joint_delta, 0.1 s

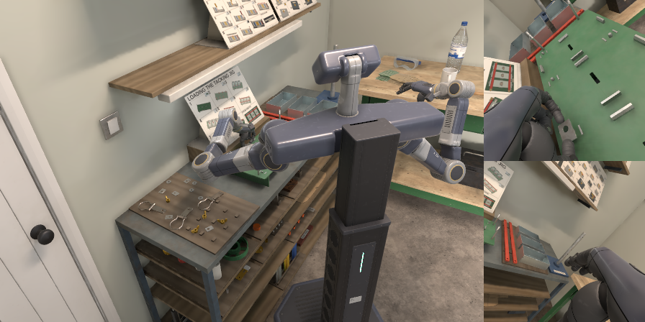R joints 98 55 -23 112 96 -97 -19, 331 -430 311, 47 12 -88, 85 22 48, 96, tips 15 -12 123, 21 106 124, 4 106 125, -13 107 122, -28 104 102. L joints 53 69 -76 81 82 -66 -25, 563 220 88, 0 0 -100, -69 72 0, 15, tips 17 -25 107, 17 -66 108, 6 -44 63, -10 -42 56, -22 -41 51. Torso joints 578. Base. Camera -910 492 1038, 81 -13 -57, -21 -98 -7

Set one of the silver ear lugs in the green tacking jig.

L498489495494493508493485t500492496i501510496m500500500r500500500l500500500
